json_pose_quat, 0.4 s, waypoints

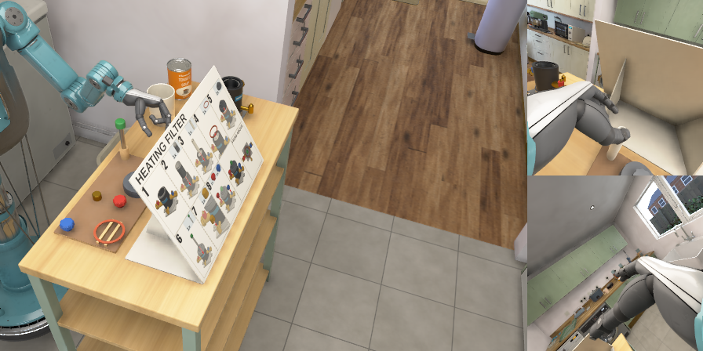R 415 -378 526, 66 75 -6, 75 -65 14, 96, tips 15 -12 123, 21 106 124, 4 106 125. L 604 245 155, 70 -45 -55, -54 -84 0, 22, tips 15 -21 124, 15 -73 125, 6 -44 74. Base. Camera 1403 -599 1126, -33 63 -70, 84 53 8
{"right": {"position": [0.415, -0.378, 0.526], "rotation": [0.238, -0.638, -0.347, -0.644], "gripper": 0.096, "thumb": [0.015, -0.012, 0.123], "index": [0.021, 0.106, 0.124], "middle": [0.004, 0.106, 0.125]}, "left": {"position": [0.604, 0.245, 0.155], "rotation": [0.133, 0.846, -0.249, 0.453], "gripper": 0.022, "thumb": [0.015, -0.021, 0.124], "index": [0.015, -0.073, 0.125], "middle": [0.006, -0.044, 0.074]}, "base": [0.000, 0.000, 0.000]}

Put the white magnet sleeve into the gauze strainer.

{"right": {"position": [0.415, -0.379, 0.526]}, "left": {"position": [0.616, 0.238, 0.121], "rotation": [0.134, 0.845, -0.250, 0.453], "gripper": 0.023, "middle": [0.006, -0.043, 0.075]}}
